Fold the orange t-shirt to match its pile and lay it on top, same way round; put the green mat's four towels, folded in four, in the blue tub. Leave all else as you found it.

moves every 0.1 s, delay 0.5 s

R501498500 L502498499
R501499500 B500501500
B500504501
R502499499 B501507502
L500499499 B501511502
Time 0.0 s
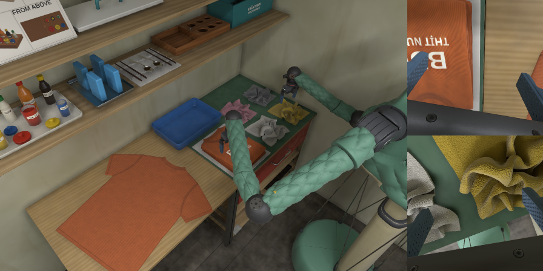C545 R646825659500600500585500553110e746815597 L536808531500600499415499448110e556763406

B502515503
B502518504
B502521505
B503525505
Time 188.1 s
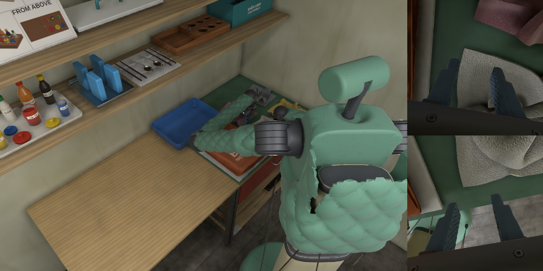C545 R614845585500600500570500571040e732795539 L573845626500600500570500571040e495791526

R500516504 L506516498
R500510503 L504510499
R500504501 L502504499
hold
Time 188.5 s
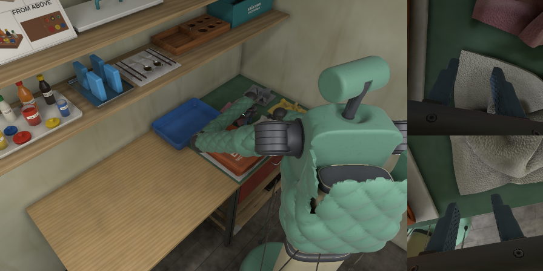C545 R614852587500600500570500571040e730797538 L575852626500600500570500571040e498793526

R501499499
hold
L501498500
hold
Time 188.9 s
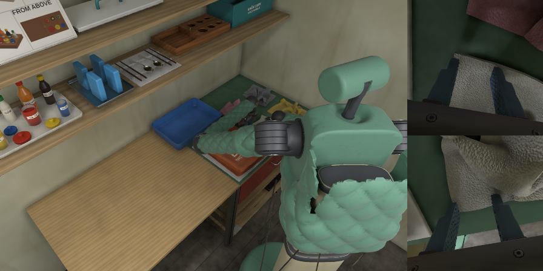C545 R613858589500600500570500571040e729797538 L577859626500600500570500571040e500795526

R501499499 L501499499
R501501499 L501500499
R501502499 L501501499
R501502499 L501502499
R501501499 L501502499
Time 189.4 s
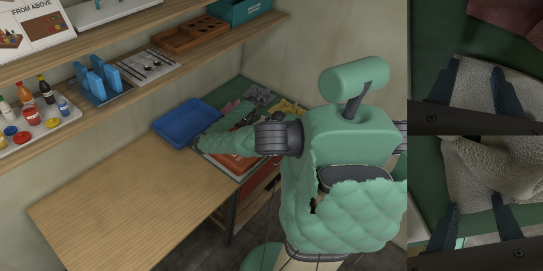C545 R613859589500600501570500571040e729798538 L577859626500600500570500571040e500795526

R501501499 L501502499
R501502499 L500502499
R501503499 L500502499
hold
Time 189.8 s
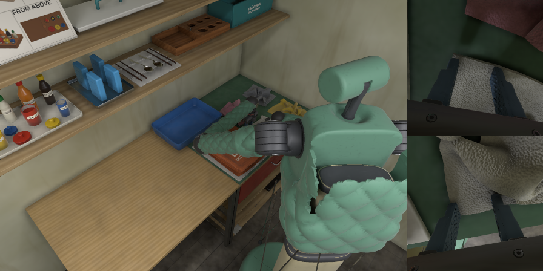C545 R613860589500600501570500571040e729798538 L577860626500600500570500571040e500795526

R501502499
hold
L501502499
hold
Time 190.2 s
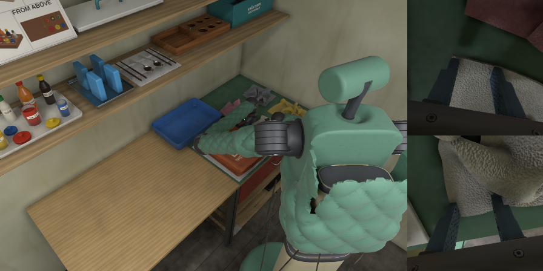C545 R613861589499600501570500571040e729798537 L577861626500600500570500571040e500796526

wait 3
R501502499500501500494 L500502499500500500494
hold
R501501499500500500500 L501501499500500501494
hold
hold
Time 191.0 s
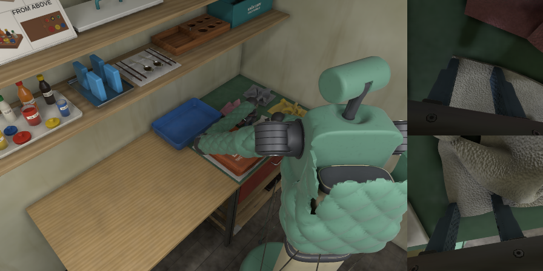C545 R613861589500600501570500571040e729798537 L577861626500600500570500571040e501796526

R501502499
R501502499500500500493 L501502499500500500493
hold
R502501500500500500490 L502502500500500500490
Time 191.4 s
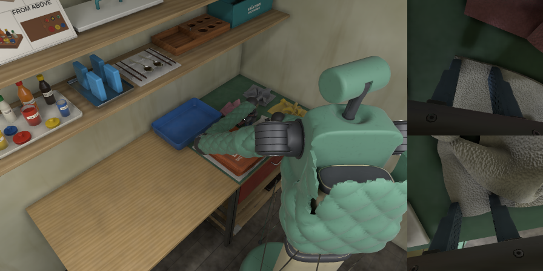C545 R613861589500600501571500571034e729798537 L577861626500600500571500571035e501796526

L502502500500500500493
R503502501500500500490 L502501500501500500490
L502502500
R503502501500500500494 L503502500500500500494
R503502501 L503502501
R503501501500500500494 L503502501500500500494
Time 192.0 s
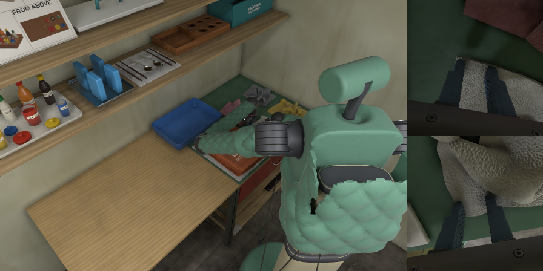C545 R614861590500600501571500571025e729798537 L578861627500600500571500571023e501796526

R504502501500500500494 L503501501500500500495
R504502501 L503501500
R504502502 L503502501
L503502500
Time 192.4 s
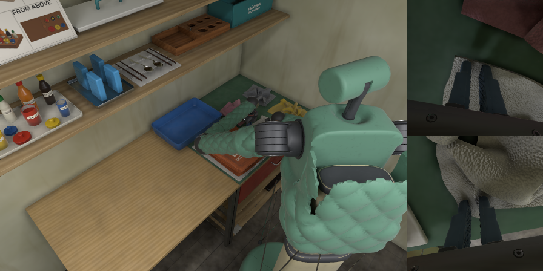C545 R614861590500600500571500571011e729798537 L578861627500600500571500571011e501796526

L503501500501500500495
hold
hold
hold
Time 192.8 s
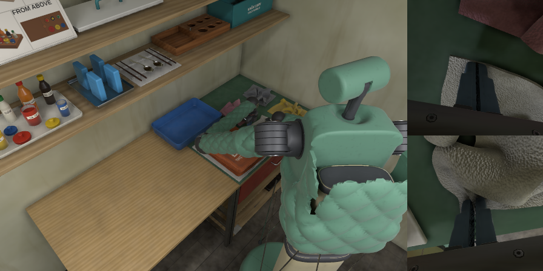C545 R614861590499600500571501571004e729798537 L578861627500600500571500571002e502796527

hold
hold
R503500501501500499509 L502497499
R503498500501500499521 L502493498500500499510
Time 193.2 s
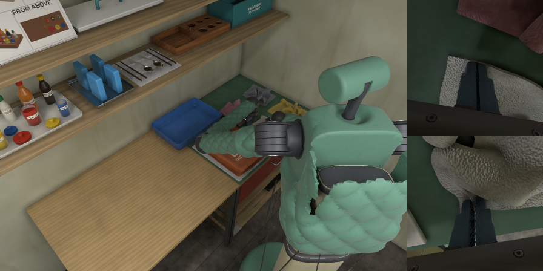C545 R614861591499600500571501571004e729798537 L578861628500600500571500571000e502796527

R502497499501500499500 L502493498500500499509
R500496497501500499511 L500495497501500500525
R499495497501499499500 L499496496501500500500
R498495496501499499511 L498497495501500499528
R497496496501500499500 L498498494
R496497496501501499511 L498499494500500500516
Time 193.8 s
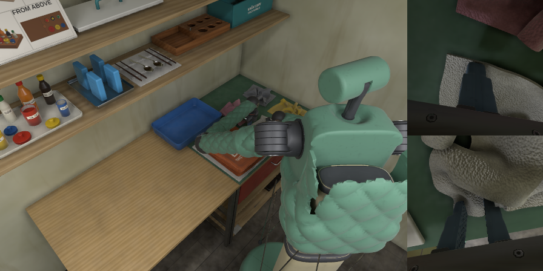C545 R615861591500600500571500571025e729798538 L579860628500600500571500571000e502795527

R495497496 L497499493500500500500
R496498496 L497499493501500499500
R498498497
hold
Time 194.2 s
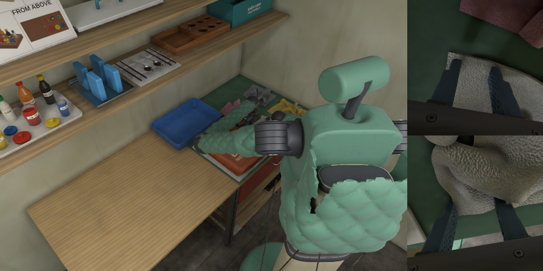C545 R614859590501600501570498571047e729797538 L578859627501600501571499571042e500795526

L501498498
hold
hold
hold
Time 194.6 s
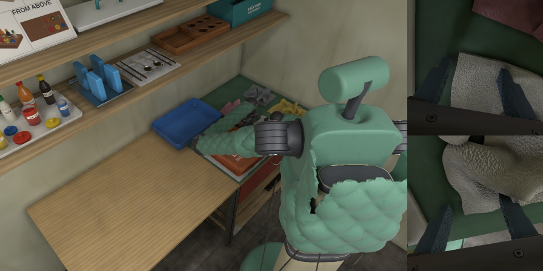C545 R612859589502600502571497571058e727798538 L576859624502600502571497571058e497796523

R502500500 L501500500
R504501501 L502501501500500501500
R505502502500499500500 L503501501
R504501502 L503500501
R503500500
hold
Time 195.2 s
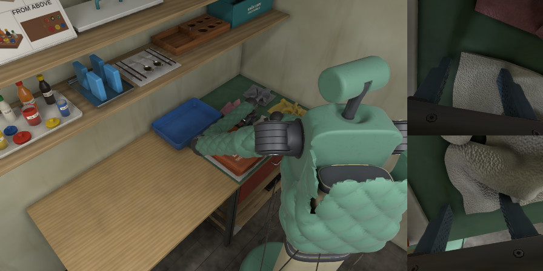C545 R612859589502600502571497571058e727798538 L576859624502600502571497571058e497796523

R501499499
hold
L501499499
hold
